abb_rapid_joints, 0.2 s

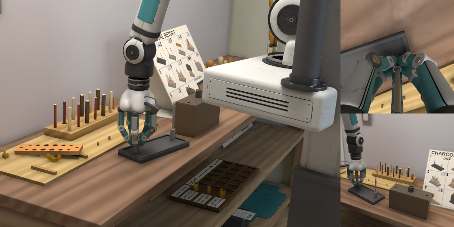R joints -12 40 123 0 17 -4, 461 89 50, -1 0 -100, 96 28 -1, 8, tips 0 -14 146, 13 -4 146, 8 9 146, -7 9 147, -11 -4 147. Torso joints 745. Base. Camera -531 1188 580, 60 -75 -29, -77 -64 6
MoveAbsJ [-12.4,40.0,123.2,-0.1,17.2,-3.8], vmax, fine, tool0;
g_MoveTo 8.4;
Set_thumb [0.0,-13.6,146.2];
Set_index [13.2,-4.5,146.2];
Set_middle [7.6,9.4,145.8];
Set_ring [-6.5,8.6,146.6];
Set_little [-11.4,-3.9,146.6];
Set_torso [745.1];
Set_base [0.0,0.0,0.0];

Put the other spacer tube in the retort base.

MoveAbsJ [-12.5,40.3,123.1,-0.1,16.8,-3.7], vmax, fine, tool0;
g_MoveTo 0.0;
Set_thumb [0.0,-3.6,140.7];
Set_index [-1.7,-1.0,137.2];
Set_middle [-1.4,-0.6,137.8];
Set_ring [3.3,-2.9,137.6];
Set_little [3.7,-1.8,138.1];
